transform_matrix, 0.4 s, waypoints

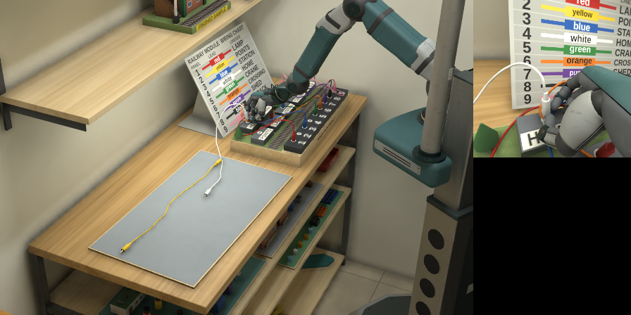R 638 281 895, 12 48 -87, 99 -16 5, 2, tips 18 34 106, 19 59 108, 6 44 71. Base. Camera -1200 1541 2102, 71 -47 -52, -55 -84 0
matrix: 0.114 0.986 0.118 0.638 0.862 -0.157 0.482 0.281 0.494 0.046 -0.868 0.895; gripper: 0.002; thumb: 0.018 0.034 0.106; index: 0.019 0.059 0.108; middle: 0.006 0.044 0.071
base: 0.000 0.000 0.000

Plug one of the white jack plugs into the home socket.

matrix: 0.106 0.988 0.114 0.639 0.863 -0.149 0.483 0.285 0.494 0.047 -0.868 0.897; gripper: 0.006; thumb: 0.018 0.032 0.106; index: 0.018 0.062 0.108; middle: 0.006 0.044 0.074
